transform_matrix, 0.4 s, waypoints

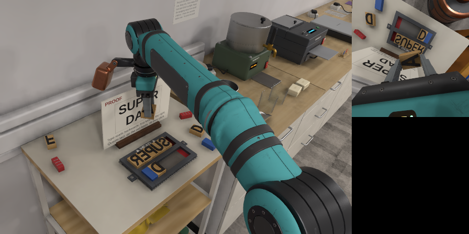R 704 -194 213, -7 -7 -99, -67 74 0, 50. Camera 149 295 759, 53 -59 -61, -68 -73 11
matrix: -0.736 -0.673 -0.075 0.704 -0.669 0.740 -0.074 -0.194 0.105 -0.004 -0.994 0.213; gripper: 0.050

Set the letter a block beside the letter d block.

matrix: -0.118 -0.993 -0.008 0.643 -0.988 0.118 -0.102 -0.214 0.102 -0.004 -0.995 0.104; gripper: 0.040
